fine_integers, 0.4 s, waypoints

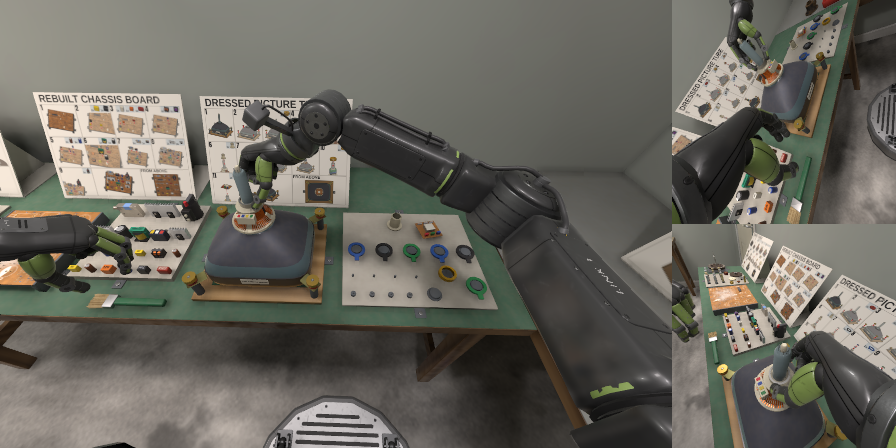R 470 186 199, -33 37 -87, 71 71 3, 19, tips 16 23 124, 15 69 126, 7 44 66, -10 42 59, -21 41 53. L 305 390 169, 1 1 -100, -70 71 0, 41, tips 15 -19 124, 24 -75 125, 7 -75 125, -10 -40 66, -22 -40 59. Base. Head 2 47. Camera 100 5 524, 68 2 -73, 3 -100 0
46957,18606,19933,-10092,-24606,-3058,1898,1569,2270,12414,1507,6908,12556,672,4427,6633,-1006,4158,5908,-2133,4089,5347,30484,38963,16891,-11864,28978,50,4101,1475,-1908,12432,2357,-7504,12526,674,-7515,12511,-995,-3993,6568,-2164,-3959,5924,0,0,0,306,8211

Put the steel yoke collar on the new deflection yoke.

46977,18616,19910,-10089,-24610,-3068,2937,1481,1532,12421,1511,7689,12573,671,4327,7033,-1006,4158,6108,-2133,3989,5547,30471,38951,16900,-11862,28976,47,4100,1484,-1888,12433,2354,-7510,12524,671,-7522,12507,-999,-4084,6511,-2158,-3968,5904,-18,-26,2,301,8210
